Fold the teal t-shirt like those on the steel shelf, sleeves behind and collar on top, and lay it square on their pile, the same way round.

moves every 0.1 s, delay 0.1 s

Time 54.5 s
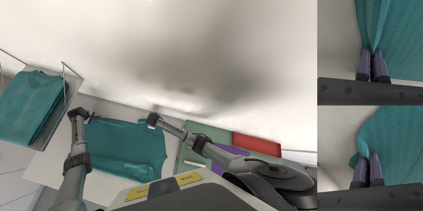C572 R491713281500600501475500403005e563658242 L369713290500600501475500403006e405645220 E486572

R501504497
hold
R501504497
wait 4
L501503496
hold
L500504497
hold
hold
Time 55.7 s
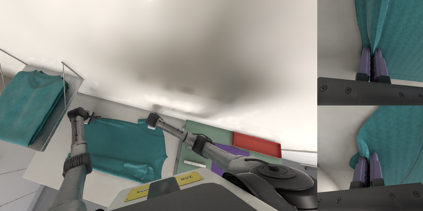C572 R491714281500600501475501403005e562658242 L369713290500600501475501403006e405645220 E486572

hold
L500503497
hold
hold
hold
hold
R501505497
hold
R501504497 L500504497
hold
hold
L500503497
hold
hold
hold
hold
L500504497
hold
hold
L500503497
hold
hold
hold
hold
L500504497
R501505497
hold
R501504497 L500503497
hold
hold
hold
L500504497
hold
hold
L500503497
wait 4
L500504497
hold
R501505497
hold
hold
R501499496500501499500 L500501497501500499500
R501492496501501499500 L500498497503500498500
R500487495503500499500 L500496497505500498500
R499483496504500499500 L500494498507500498495
R498482493505500499500 L499493497507500498500
R497481489505500499500 L498493496508500498500
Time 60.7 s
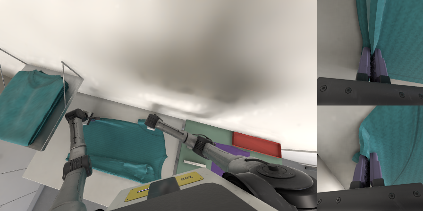C572 R491707279502600505474505404005e564659241 L369711289503600509475509404005e405646214 E486572

R496481485505500498500 L498492495509500498500
R495481483506500498500 L499492493509500498500
R493482478506500498500 L498493492509500498500
R492483474506500498500 L497493491510500497500
R491484470506500498500 L497493489511500497500
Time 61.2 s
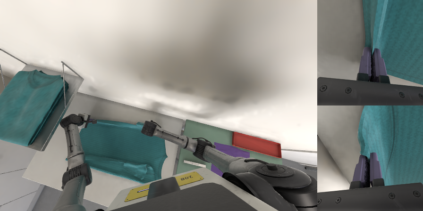C572 R488697269504599516475516405005e562660235 L368707286507597525476526406004e406648204 E486572

R491487467507500498500 L496494488511500497500
R491490465507500498500 L496496487511500497500
R490493463507500498500 L496496487511500497500
R489497462507500498500 L496498486511500497500
R489501462507500498500 L496499486511500497500
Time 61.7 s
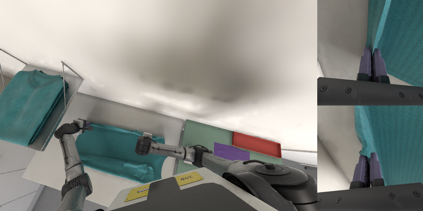C572 R483691251508596529476530408005e559660225 L366704279512589544477545414004e407650192 E486572

R490504464507500498500 L497501487511500497500
R491507466506500498500 L497502488512500497500
R492510469506500498500 L497503489511500497500
R493513472506500498500 L498503490510500497500
R493514477506500499500 L498503492510500497500
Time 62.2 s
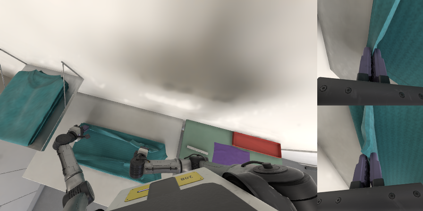C572 R478695232511591540477542412005e554659215 L364705272516578561480563425003e411651185 E486572

R495515481506500499500 L498504493510500497500
R496515485505500499500 L499505495509500498500
R497516488505500498500 L499505496508500498500
R498515491504500498500 L499504497507499498500
R498514494504499499500 L499504498507499498500
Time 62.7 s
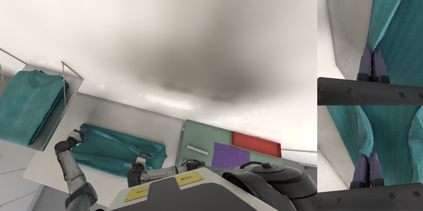C572 R476703224514586550478552417005e550658210 L363707269520566573484576437003e413652184 E486572

R499512497504499500500e496500502 L500504499506500499500
R500511499503500499500 L500503500505500499500
R500506500 L500502500503500499500
hold
L500500500
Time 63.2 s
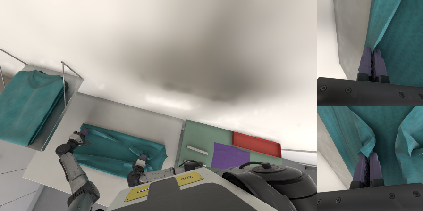C572 R475708222515583554479556420005e548658210 L363708268521559578485581443003e414653185 E486572

hold
hold
R499501498
R498501495 L500499500
R498500494 L500498500
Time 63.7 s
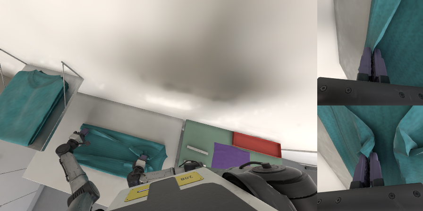C572 R475708221515583554479556420005e548658210 L363708269521559578485581443003e414653185 E486572

R498499494501500500514 L500498500500500500513
L500498500
R500499499500500500527 L500498500500500500524
L500497500
R500498500
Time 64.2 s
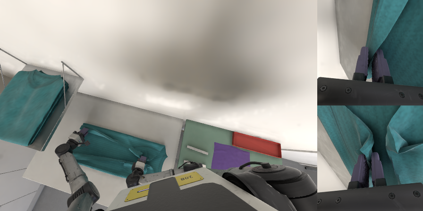C572 R475708220515583554479556420018e547658209 L363707269521559578485581443020e414652185 E486572

L500499499
R500499500500500500506
R500498499 L499497497
R500495497500500500504 L498494494500500500505
R498491494 L497490489
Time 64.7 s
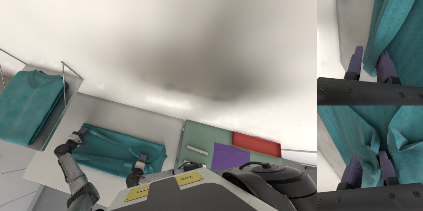C572 R475706219515583554479556420037e548658208 L363705267521559578485581443028e414652183 E486572

R498488493500500500503 L496487486500500500509
R498487492 L496486484
R498487492 L496486485
R498492495 L497491491
Re497501509 L499496497
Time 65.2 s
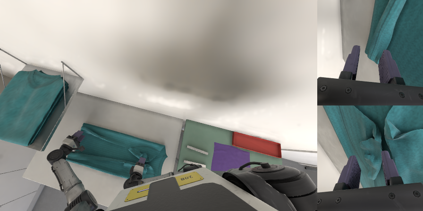C572 R473700215515583554479556420040e547657206 L361699260520559578486581443037e414651176 E486572

R500499501500500500504e497502517 L500499500501501500503
R500495499e498500507 L499495496
R499491494e499499495 L496489489500500500500
R498492493 L496489485
L498492489
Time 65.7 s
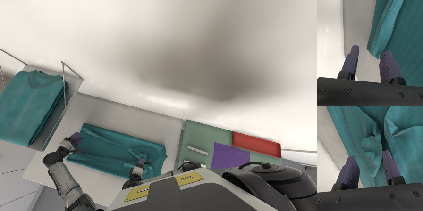C572 R473697214515583554479556420044e546657208 L360695256521559578485581443040e414650172 E486572

L499494496
L500498499500500500503
L500500499
R500500499
hold
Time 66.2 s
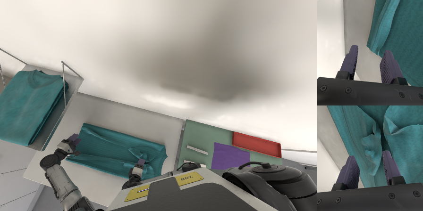C572 R473697214515583554479556420044e546657208 L360694255521559578485581443043e414649171 E486572

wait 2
R500499500 L500499500
R500493500e500493500 L500493500e499493500
R500485500e500484500 L500485500e499484500
R500478500e500479500 L499478500e499478500
R500474500e500479500 L499474500e500478499
